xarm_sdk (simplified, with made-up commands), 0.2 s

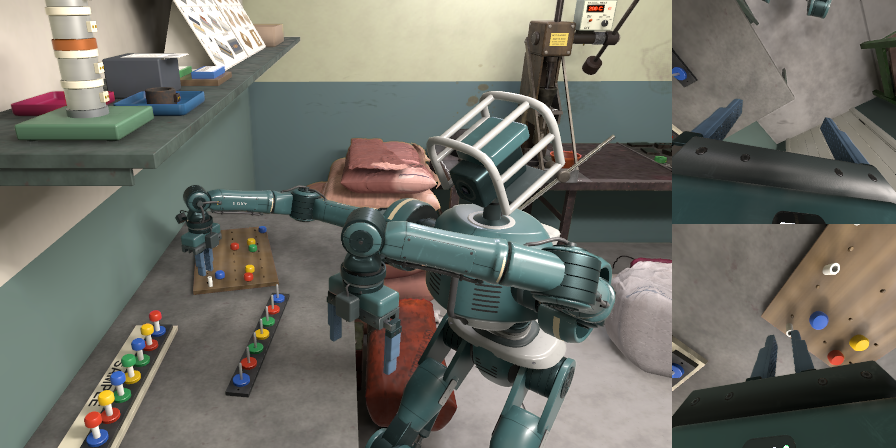R 384 -648 73, -1 0 -100, -94 -35 1, 21. L 492 43 232, 0 0 -100, 0 100 0, 110. Base. Camera 1004 509 752, -64 -66 -40, -72 70 0
right.set_servo_cartesian([383.7, -648.3, 72.8, 179.5, 0.1, -69.8])
right.set_gripper_position(161)
left.set_servo_cartesian([492.4, 42.7, 232.1, -180.0, 0.1, -180.0])
left.set_gripper_position(850)
base.move(0.0, 0.0, 0.0)

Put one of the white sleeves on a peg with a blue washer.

right.set_servo_cartesian([382.1, -654.1, 63.9, 179.4, 0.0, -69.6])
left.set_servo_cartesian([492.4, 42.9, 232.0, -180.0, 0.0, -180.0])
